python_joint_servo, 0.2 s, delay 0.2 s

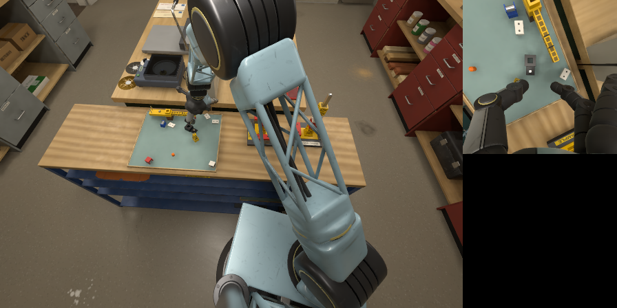R joints -53 42 -9 100 22 25 43, 568 559 947, 14 23 -96, 96 -27 7, 43, tips 0 -34 176, 30 123 159, 0 32 178, -30 125 157. Torso joints 567. Base. Camera 3 222 1701, 47 13 -87, 28 -96 0
arm.servo_j([-0.927, 0.736, -0.156, 1.745, 0.386, 0.430, 0.758])
arm.gripper.move(0.043)
arm.move_thumb(0.000, -0.034, 0.176)
arm.move_index(0.030, 0.123, 0.159)
arm.move_middle(0.000, 0.032, 0.178)
arm.move_ring(-0.030, 0.125, 0.157)
torso.move(0.567)
base.move(0.000, 0.000, 0.000)

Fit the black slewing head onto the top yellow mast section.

arm.servo_j([-0.983, 0.851, -0.153, 1.659, 0.400, 0.389, 0.812])
arm.move_thumb(0.000, -0.035, 0.176)
arm.move_index(0.030, 0.125, 0.157)
arm.move_ring(-0.030, 0.126, 0.156)
